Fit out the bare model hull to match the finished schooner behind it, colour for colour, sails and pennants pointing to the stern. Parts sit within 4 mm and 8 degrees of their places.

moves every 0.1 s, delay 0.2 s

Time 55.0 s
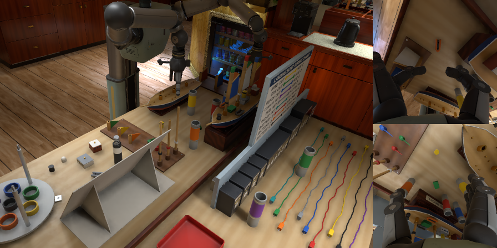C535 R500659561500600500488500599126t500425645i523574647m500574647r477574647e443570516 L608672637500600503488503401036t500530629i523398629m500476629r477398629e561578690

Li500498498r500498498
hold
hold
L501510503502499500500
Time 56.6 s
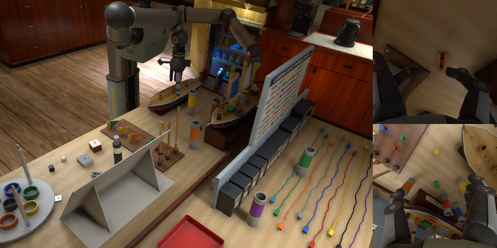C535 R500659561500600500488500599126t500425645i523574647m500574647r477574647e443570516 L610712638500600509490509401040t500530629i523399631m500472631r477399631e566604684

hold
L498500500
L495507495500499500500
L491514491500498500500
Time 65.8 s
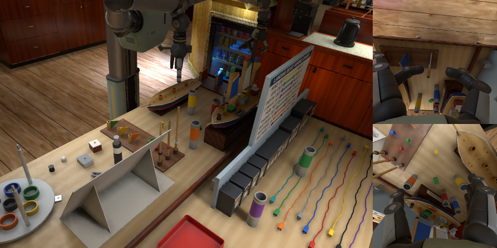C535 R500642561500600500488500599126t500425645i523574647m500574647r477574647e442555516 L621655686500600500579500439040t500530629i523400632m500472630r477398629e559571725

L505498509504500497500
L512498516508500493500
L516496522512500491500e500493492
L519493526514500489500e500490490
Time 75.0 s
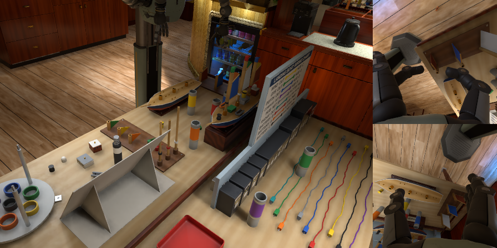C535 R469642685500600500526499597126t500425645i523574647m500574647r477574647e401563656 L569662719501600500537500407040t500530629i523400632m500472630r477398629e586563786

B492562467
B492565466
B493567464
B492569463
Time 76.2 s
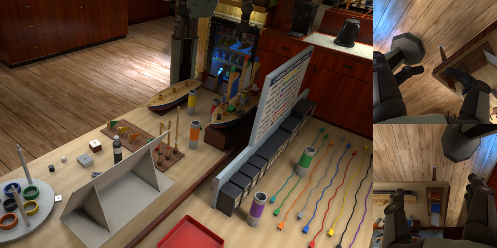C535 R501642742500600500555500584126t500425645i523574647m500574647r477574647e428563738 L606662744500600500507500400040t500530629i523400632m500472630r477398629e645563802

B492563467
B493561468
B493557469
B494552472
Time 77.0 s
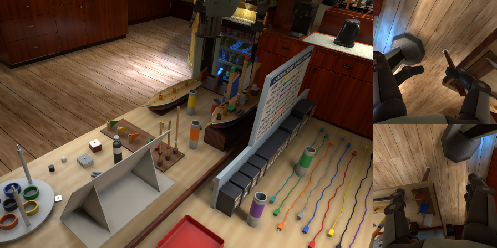C535 R529642772500600500570500572126t500425645i523574647m500574647r477574647e457563782 L633662753500600500488500401040t500530629i523400632m500472630r477398629e682563803

B496526486
B497520489
B498514493
B499508496
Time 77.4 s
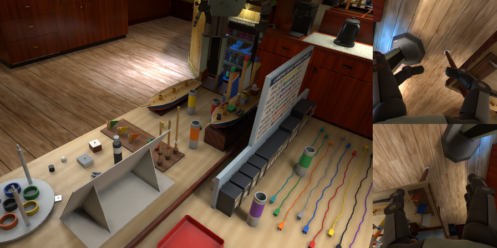C535 R538642779500600500573500568126t500425645i523574647m500574647r477574647e466563793 L640662755500600500482500402040t500530629i523400632m500472630r477398629e692563802

hold
hold
hold
hold
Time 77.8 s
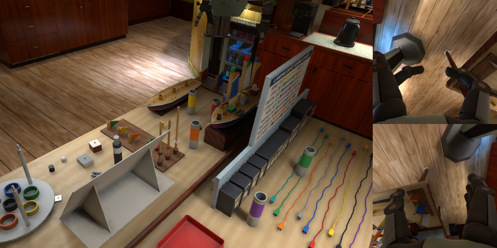C535 R540642781500600500574500567126t500425645i523574647m500574647r477574647e469563796 L642662755500600500481500402040t500530629i523400632m500472630r477398629e695563801

hold
hold
R501500501 L501500501
R500502501 L500502501
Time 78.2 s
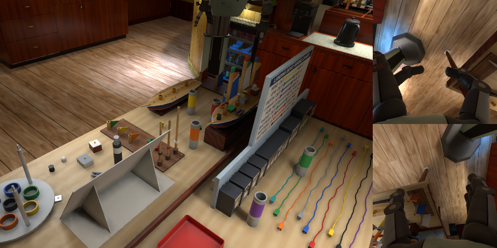C535 R540642781500600500574500567126t500425645i523574647m500574647r477574647e468563796 L642662755500600500481500402040t500530629i523400632m500472630r477398629e694563801

R500505501e501506499 L500505501e499507499
R500509502e501511499 L500509501e499511500
R501512502e501514499 L501512501e499514500
R501514501e501516499 L501514502e499516499
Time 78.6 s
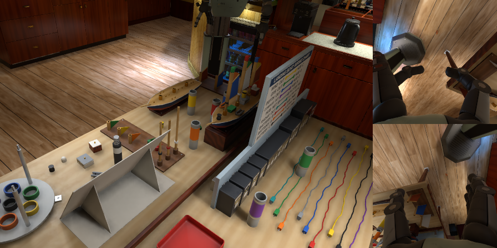C535 R540643780500600500574500567126t500425645i523574647m500574647r477574647e468564796 L642663755500600500481500402040t500530629i523400632m500472630r477398629e694564801

R500517501e501519499 L500518502e499520499
R500520501e501521499 L500521501e499522498
R500524502e501523498 L500524501e499524498
R501526501e501524497 L500525501e499524497
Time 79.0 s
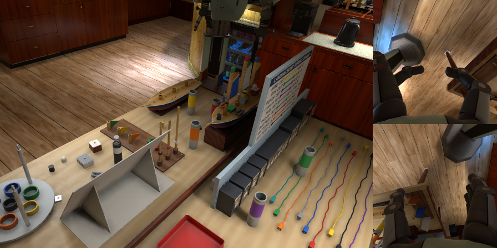C535 R540651780500600500574500567126t500425645i523574647m500574647r477574647e468571796 L642671755500600500481500402040t500530629i523400632m500472630r477398629e694571801

R501523501e501522498 L501523501e499523498
R500521501e501521499 L501521501e499522499
R500519502e500521499 L501519501e499521499
R501519502e501521499 L500519502e499521499
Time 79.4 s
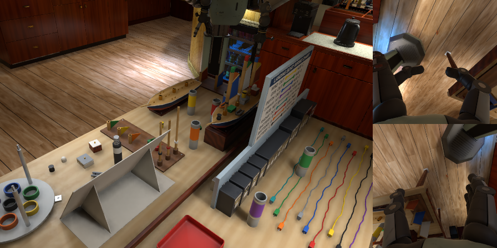C535 R540662780500600500574500567126t500425645i523574647m500574647r477574647e468581795 L642682755500600500481500402040t500530629i523400632m500472630r477398629e694581801

R501520501e501521499 L500520501e499521499
R500520501e501521499 L500520501e499522499
R500519501e501520499 L501519501e499521499
R500520501e501521499 L501520501e499521499
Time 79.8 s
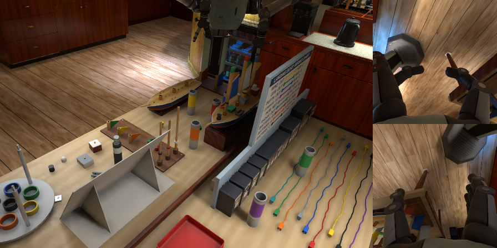C535 R540670781500600500574500567126t500425645i523574647m500574647r477574647e468591795 L642690755500600500481500402040t500530629i523400632m500472630r477398629e694590801

R501519501e501521499 L500519501e499521499
R501520501e501521499 L500520501e499522499
R500520501e501521499 L500520501e499522499
R500521501e501522499 L501521501e499522499
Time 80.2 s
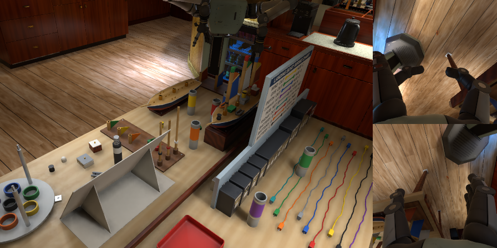C535 R540680781500600500574500567126t500425645i523574647m500574647r477574647e468600795 L642700755500600500481500402040t500530629i523400632m500472630r477398629e694599801

R500520501e501521499 L500520501e499522499
R501519501e501520499 L500519501e499521499
R501520502e501521499 L500521501e499521499
R500520502e501522499 L501521501e499522499
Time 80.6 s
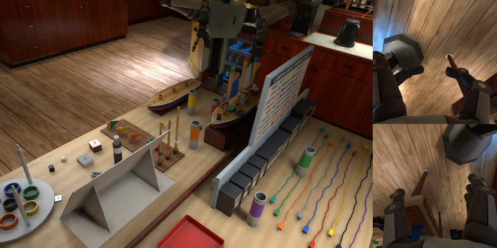C535 R540689780500600500574500567126t500425645i523574647m500574647r477574647e468609795 L642709755500600500481500402040t500530629i523400632m500472630r477398629e694608801

R500519501e500521499 L501519501e500522499
R500519501e501520499 L500518501e500520499
R501519501e501519499 L500519501e499519499
R500520501e501521499 L500520501e499521499
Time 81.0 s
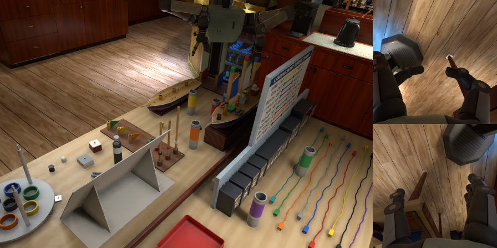C535 R540697781500600500574500567126t500425645i523574647m500574647r477574647e468618795 L642717755500600500481500402040t500530629i523400632m500472630r477398629e694618801

R500519501e501521499 L500519501e499521499
R500520501e501521499 L501520501e499521499
R501519501e501520499 L501519501e499521499
R501519501e501520499 L500519501e500521499
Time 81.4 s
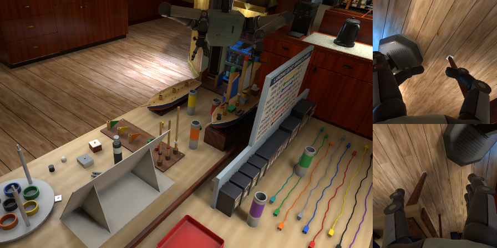C535 R540707781500600500574500567126t500425645i523574647m500574647r477574647e468627795 L642727755500600500481500402040t500530629i523400632m500472630r477398629e694626801

R500519501e501520499 L500520501e499521499
R500520501e501521499 L500520501e499521499
R500519501e501521499 L500519501e499521500
R500519501e501521499 L500519501e499521500
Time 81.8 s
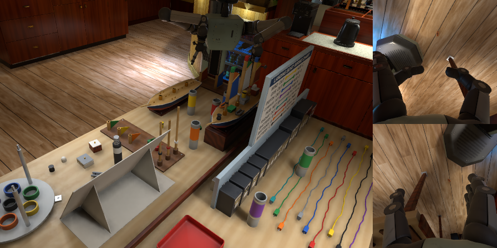C535 R540716781500600500574500567126t500425645i523574647m500574647r477574647e468636795 L642736755500600500481500402040t500530629i523400632m500472630r477398629e694635801

R500520501e501521499 L500520501e500521499
R501519501e501520499 L501519501e500521499
R501521501e501521499 L501521501e500522499
R500520501e501521499 L500521501e499522499
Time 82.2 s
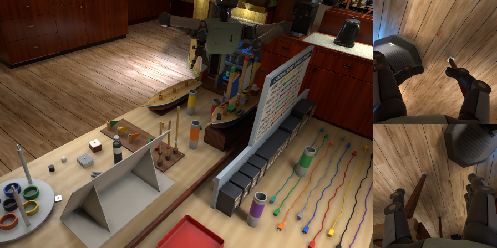C535 R540725781500600500574500567126t500425645i523574647m500574647r477574647e468645795 L642745755500600500481500402040t500530629i523400632m500472630r477398629e694644801

R500519501e500521499 L500519501e499521499
R500518501e501519500 L500517501e499519500
R500516501e501519500 L500516501e499519501
R501512501e501517501 L500513501e499517501
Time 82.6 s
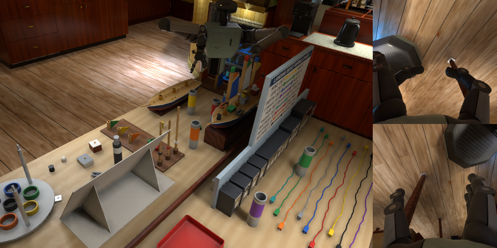C535 R540734781500600500574500567126t500425645i523574647m500574647r477574647e468654795 L642754755500600500481500402040t500530629i523400632m500472630r477398629e694653801

R501509501e501512500 L500509501e499512500
R500506501e501507499 L500506501e499507499
R500503501 Le499504498
hold
